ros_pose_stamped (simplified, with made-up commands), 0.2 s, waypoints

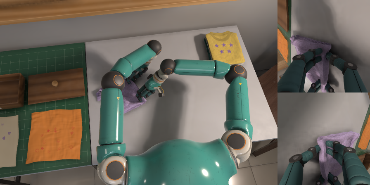R 452 55 24, -19 53 -82, -28 78 57, 11, tips 0 -16 145, 12 13 147, -12 13 147. L 563 97 26, -20 53 -82, 28 -78 -57, 8, tips 0 14 146, 12 -11 147, -12 -11 147. Base. Camera -27 165 1140, 41 -8 -91, -18 -98 0
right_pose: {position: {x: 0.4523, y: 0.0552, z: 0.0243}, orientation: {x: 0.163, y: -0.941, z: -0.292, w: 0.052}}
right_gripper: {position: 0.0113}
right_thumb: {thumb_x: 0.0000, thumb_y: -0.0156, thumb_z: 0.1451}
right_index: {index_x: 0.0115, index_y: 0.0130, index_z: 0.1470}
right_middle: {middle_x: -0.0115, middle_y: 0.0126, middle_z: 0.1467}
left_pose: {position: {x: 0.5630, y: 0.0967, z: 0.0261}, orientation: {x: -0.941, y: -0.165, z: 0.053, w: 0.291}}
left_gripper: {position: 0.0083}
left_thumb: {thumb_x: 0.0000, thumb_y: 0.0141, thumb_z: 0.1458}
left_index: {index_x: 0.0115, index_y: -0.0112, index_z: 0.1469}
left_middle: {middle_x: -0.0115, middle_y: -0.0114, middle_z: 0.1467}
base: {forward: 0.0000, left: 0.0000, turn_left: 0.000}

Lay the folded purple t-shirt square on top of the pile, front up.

right_pose: {position: {x: 0.4522, y: 0.0561, z: 0.0235}, orientation: {x: 0.163, y: -0.941, z: -0.292, w: 0.052}}
right_gripper: {position: 0.0000}
right_thumb: {thumb_x: 0.0000, thumb_y: -0.0112, thumb_z: 0.1457}
right_index: {index_x: 0.0115, index_y: 0.0070, index_z: 0.1470}
right_middle: {middle_x: -0.0115, middle_y: 0.0071, middle_z: 0.1467}
left_pose: {position: {x: 0.5627, y: 0.0979, z: 0.0239}, orientation: {x: -0.941, y: -0.165, z: 0.053, w: 0.291}}
left_gripper: {position: 0.0000}
left_thumb: {thumb_x: 0.0000, thumb_y: 0.0087, thumb_z: 0.1458}
left_index: {index_x: 0.0115, index_y: -0.0052, index_z: 0.1470}
left_middle: {middle_x: -0.0115, middle_y: -0.0060, middle_z: 0.1468}
base: {forward: -0.0002, left: 0.0000, turn_left: 0.000}
